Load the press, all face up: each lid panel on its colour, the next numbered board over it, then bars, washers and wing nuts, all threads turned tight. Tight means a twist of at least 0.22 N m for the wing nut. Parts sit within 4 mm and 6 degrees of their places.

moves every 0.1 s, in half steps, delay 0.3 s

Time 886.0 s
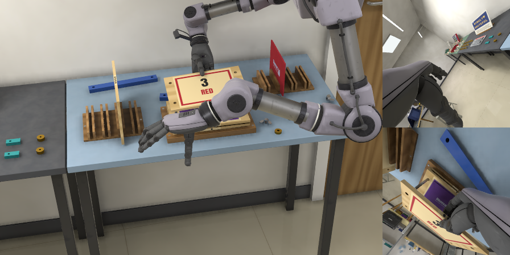C535 R502776709518494402496600493003t516538624i521556625m505555625r488542556l472539551e568714747 L479734552461589474592536485096t515512623i526395624m505394625r484394622l460398603e598721564

R500514500
R500514500
R500514500
R500512500
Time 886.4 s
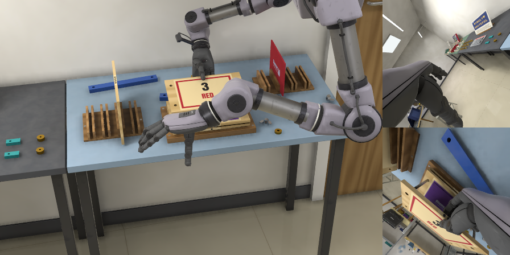C535 R503780708518493402492599491003t516538624i521556625m505555625r488542556l472539551e567716744 L479734552461589474592536485096t515512623i526395624m505394625r484394622l460398603e598721564

hold
hold
hold
R500506500
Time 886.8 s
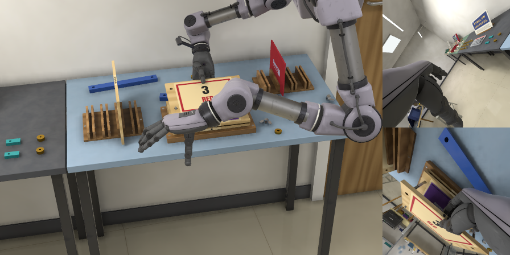C535 R503783708518493402492599491003t516538624i521556625m505555625r488542556l472539551e565717742 L479734552461589474592536485096t515512623i526395624m505394625r484394622l460398603e598721564

R500512500500500500500
R500516500504500500500
R500518500511500498500
R502514499520500495500
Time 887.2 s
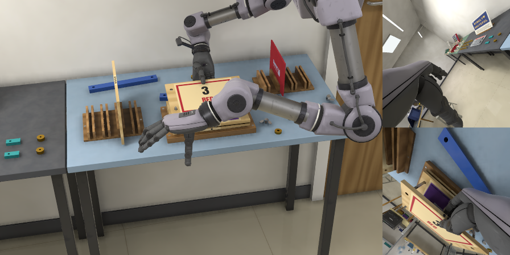C535 R503784708518493402492599492003t516538624i521556625m505555625r488542556l472539551e565717742 L479734552461589474592536485096t515512623i526395624m505394625r484394622l460398603e598721564

R502508499528500493500t502525489i499487495m500488494r500501500l500501500
R503504498532500495500t500509497i500496498m500496498
R503502498532502499500t500499500i500501500m500500499r500499500l500499500
R503500498534502503500m500500499r500499500l500499500
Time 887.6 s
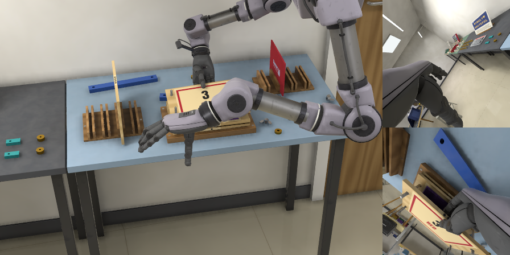C535 R503788708518502402494600501003t516538624i521556625m505554624r488542556l472539551e566718740 L479734552461589474592536485096t515512623i526395624m505394625r484394622l460398603e598721564

R503498498534500506500m500499499
R501498497534500506500m500499500
R499500498534502506500t500498500i500502500m500501500
R500502500534502506500t500493500i501506500m500505500r500500502l500500502
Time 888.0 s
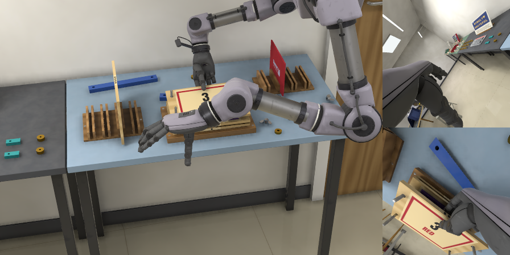C535 R503789708517526405495596526006t516536625i521558625m505557625r488542556l473539551e573719738 L479734552461589474592536485096t515512623i526395624m505394625r484394622l460398603e598721564

R500502500534502506500t500489499i501512499m500511499r500499505l500499505
R500502500532502507500t500491499i501510500m500511499r500499505l500499506
R500502504529500506500t499500499i500501500m500502500r500499506l500499505
R499504510524500505500t499501500i500500501m500500501r500499505l500500503
